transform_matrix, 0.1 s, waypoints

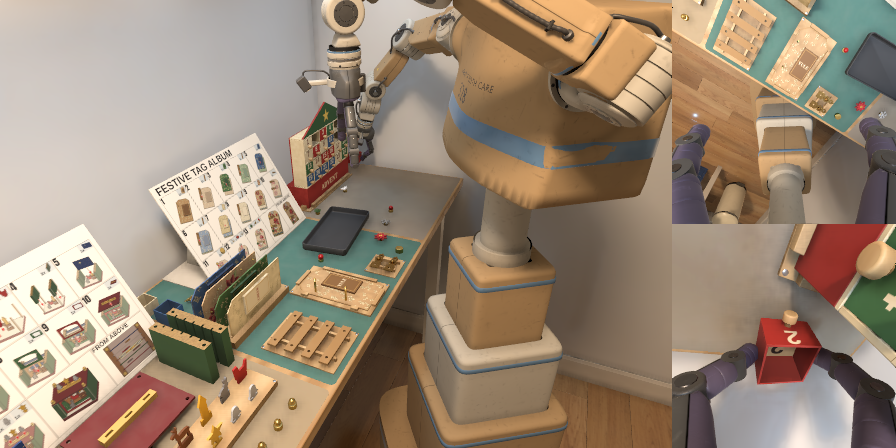R 202 -787 60, 18 -36 -91, 93 -23 28, 42, tips 0 -30 146, 0 29 146. L 348 -12 380, 0 0 -100, 0 -100 0, 126, tips 0 75 146, 0 -74 147. Base. Camera 473 807 679, -10 -86 -49, -99 14 -5
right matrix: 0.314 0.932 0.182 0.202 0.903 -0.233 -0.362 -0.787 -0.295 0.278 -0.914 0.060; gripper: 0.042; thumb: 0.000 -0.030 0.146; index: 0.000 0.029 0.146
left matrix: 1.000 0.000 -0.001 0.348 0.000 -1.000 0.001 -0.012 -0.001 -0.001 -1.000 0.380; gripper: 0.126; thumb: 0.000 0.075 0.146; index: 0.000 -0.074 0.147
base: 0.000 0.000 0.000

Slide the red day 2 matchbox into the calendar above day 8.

right matrix: 0.194 0.950 0.244 0.174 0.930 -0.099 -0.353 -0.746 -0.311 0.296 -0.903 0.074; gripper: 0.028; thumb: 0.000 -0.023 0.145; index: 0.000 0.020 0.144
left matrix: 1.000 0.000 0.001 0.347 0.000 -1.000 -0.001 -0.011 0.001 0.001 -1.000 0.380
